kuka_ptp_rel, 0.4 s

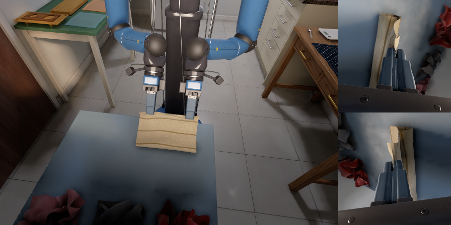R joints -42 -21 131 -25 -80 -50, 377 -74 234, 62 0 -78, -78 0 -62, 2. L joints -43 -20 130 -25 -81 -50, 380 66 234, 62 0 -78, 78 0 62, 2. Torso joints 705. Base. Camera 794 29 727, -65 -6 -76, -12 99 3

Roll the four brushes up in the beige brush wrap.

R: PTP_REL {A1 -9.81, A2 -6.43, A3 -5.80, A4 -11.12, A5 9.79, A6 16.14}
R: GRIP(2.9)
L: PTP_REL {A1 -9.63, A2 -6.18, A3 -5.72, A4 -11.02, A5 9.28, A6 16.07}
L: GRIP(3.0)
